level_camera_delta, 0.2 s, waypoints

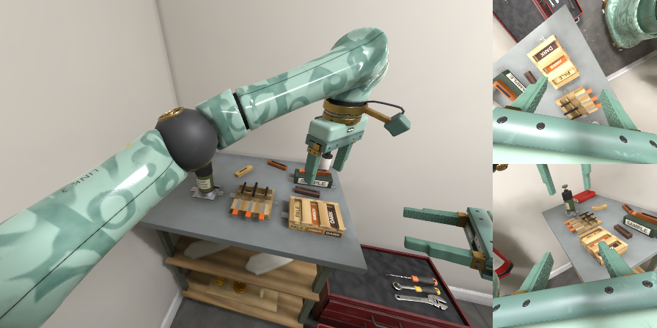R 311 286 215, -78 31 54, 57 1 82, 73. L 173 234 321, 0 100 0, -86 0 -52, 84. Base. Head 17 34. Camera 468, 0 56 83, 100 0 0

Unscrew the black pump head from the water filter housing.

R500500501500500500500 L500501501500500500500 B511497525
